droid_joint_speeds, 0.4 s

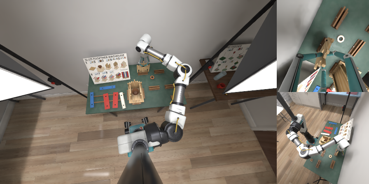R joints 106 32 -96 78 99 -92 -128, 707 -204 167, 0 0 -100, -99 12 0, 13, tips 0 -6 198, 12 11 199, -12 11 200. Torso joints 297. Base. Camera 104 -19 995, 35 -7 -93, -21 -98 0

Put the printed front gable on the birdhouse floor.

[0.31, -0.05, 0.12, -0.04, 0.20, -0.33, 0.06, 0.92, 0.000, 0.023, -0.008, -0.004, -0.028, -0.005, 0.005, -0.028, -0.005, -0.002, 0.000, 0.000, 0.000]
